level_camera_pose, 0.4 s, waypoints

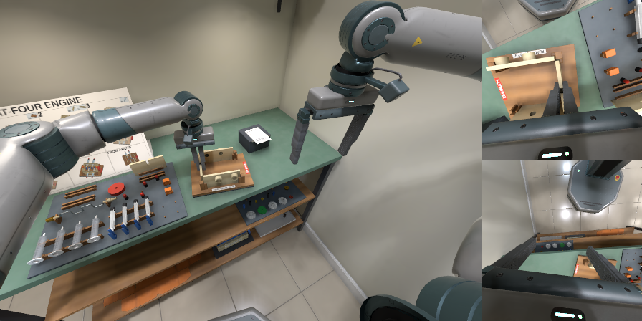R 201 305 350, 0 100 0, -97 0 -23, 128. L -157 510 507, 0 100 0, -97 0 -22, 8. Base. Head -13 43. Camera 578, 0 69 73, 100 0 0
R550576337500600500403500477128 L461628377500600500403500478008 B500500500 E500500

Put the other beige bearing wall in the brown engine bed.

R550576338500600500403500477128 L461626377500600501402500478022
